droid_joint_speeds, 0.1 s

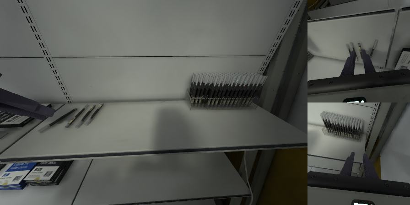R joints 108 83 -45 105 104 -102 11, 405 -405 1314, 70 23 -67, 31 -95 0, 30. L joints 108 106 -61 124 114 -95 -137, 327 404 1176, 53 -23 -82, -19 91 -38, 24. Torso joints 375. Base. Head 13 31. Camera 158 21 1367, 84 20 -51, 23 -97 0

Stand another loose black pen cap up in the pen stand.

[0.00, -0.01, -0.01, -0.01, -0.01, 0.00, 0.00, 0.77, 0.02, 0.41, -0.06, 0.43, -0.51, 0.09, -0.99, 0.82, 0.000, 0.000, 0.000, 0.00, 0.00, 0.00]
